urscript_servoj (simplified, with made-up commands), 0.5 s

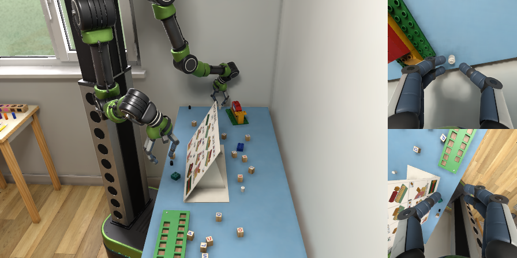R joints 34 -12 132 43 -109 114, 355 -321 1037, 1 0 -100, -64 -77 -1, 43, tips 0 -31 145, 12 30 147, -12 30 147. L joints 60 12 63 -33 -98 -55, 229 598 789, 0 0 -100, -100 -4 0, 25, tips 0 22 145, 12 -21 146, -12 -20 146. Torso joints 752. Base. Camera 843 -1070 1693, -37 77 -53, 91 42 -3
right: servoj([0.6014, -0.2026, 2.3058, 0.7525, -1.9098, 1.9943])
right: rq_move(167)
right: set_thumb([0.000, -0.031, 0.145])
right: set_index([0.012, 0.030, 0.147])
right: set_middle([-0.012, 0.030, 0.147])
left: servoj([1.0488, 0.2105, 1.1071, -0.5797, -1.7099, -0.9678])
left: rq_move(204)
left: set_thumb([0.000, 0.022, 0.145])
left: set_index([0.012, -0.021, 0.146])
left: set_middle([-0.012, -0.020, 0.146])
set_torso([0.752])
set_base([0.000, 0.000, 0.0000])

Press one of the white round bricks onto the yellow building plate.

right: servoj([0.6023, -0.2031, 2.3065, 0.7530, -1.9102, 1.9937])
right: rq_move(165)
right: set_thumb([0.000, -0.031, 0.146])
left: servoj([1.0500, 0.2569, 0.9513, -0.5743, -1.6176, -0.9092])
left: rq_move(230)
left: set_thumb([0.000, 0.012, 0.145])
left: set_index([0.012, -0.011, 0.146])
left: set_middle([-0.012, -0.011, 0.146])
set_base([0.000, 0.000, -0.0002])
